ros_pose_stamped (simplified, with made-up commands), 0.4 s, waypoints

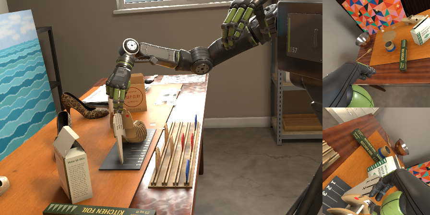R 637 -330 218, 21 -5 -98, 52 85 7, 10, tips 15 35 124, 24 60 125, 6 59 125, -10 42 56, -22 42 51. L 444 183 484, 0 0 -100, -100 0 0, 96, tips 15 12 123, 21 -106 124, 4 -106 125, -13 -107 122, -28 -104 102. Base. Camera 967 943 625, -34 -89 -31, -92 38 -8
right_pose: {position: {x: 0.6373, y: -0.3298, z: 0.2182}, orientation: {x: 0.272, y: 0.956, z: 0.004, w: 0.109}}
right_gripper: {position: 0.0103}
right_thumb: {thumb_x: 0.0145, thumb_y: 0.0345, thumb_z: 0.1240}
right_index: {index_x: 0.0235, index_y: 0.0602, index_z: 0.1255}
right_middle: {middle_x: 0.0059, middle_y: 0.0594, middle_z: 0.1247}
right_ring: {ring_x: -0.0100, ring_y: 0.0423, ring_z: 0.0561}
right_little: {little_x: -0.0220, little_y: 0.0418, little_z: 0.0508}
left_pose: {position: {x: 0.4438, y: 0.1835, z: 0.4837}, orientation: {x: 0.707, y: -0.707, z: -0.001, w: 0.001}}
left_gripper: {position: 0.0960}
left_thumb: {thumb_x: 0.0151, thumb_y: 0.0120, thumb_z: 0.1231}
left_index: {index_x: 0.0211, index_y: -0.1056, index_z: 0.1242}
left_middle: {middle_x: 0.0040, middle_y: -0.1062, middle_z: 0.1253}
left_ring: {ring_x: -0.0125, ring_y: -0.1069, ring_z: 0.1215}
left_little: {little_x: -0.0281, little_y: -0.1044, little_z: 0.1022}
base: {forward: 0.0000, left: 0.0000, turn_left: 0.000}

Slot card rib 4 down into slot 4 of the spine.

right_pose: {position: {x: 0.6303, y: -0.3413, z: 0.2306}, orientation: {x: 0.256, y: 0.961, z: -0.025, w: 0.103}}
right_gripper: {position: 0.0120}
right_thumb: {thumb_x: 0.0145, thumb_y: 0.0335, thumb_z: 0.1240}
right_index: {index_x: 0.0235, index_y: 0.0604, index_z: 0.1255}
right_middle: {middle_x: 0.0058, middle_y: 0.0602, middle_z: 0.1250}
right_ring: {ring_x: -0.0100, ring_y: 0.0423, ring_z: 0.0616}
right_little: {little_x: -0.0210, little_y: 0.0393, little_z: 0.0575}
left_pose: {position: {x: 0.4437, y: 0.1841, z: 0.4836}, orientation: {x: 0.707, y: -0.707, z: -0.001, w: 0.001}}
base: {forward: -0.0001, left: -0.0001, turn_left: 0.000}
